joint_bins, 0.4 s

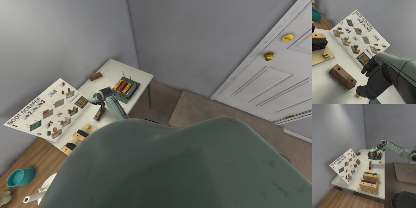R joints -3 15 96 25 -72 -41, 665 132 135, 17 3 -98, 72 68 15, 43, tips 19 25 149, 27 87 150, 5 87 150, -16 88 145. Torso joints 724. Base. Camera 83 -35 890, 39 -26 -89, -55 -83 0

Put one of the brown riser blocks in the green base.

109 139 100 121 126 147 96 128 128 128 128 128 128 128 128 128 128 128 128 128 128 128 128
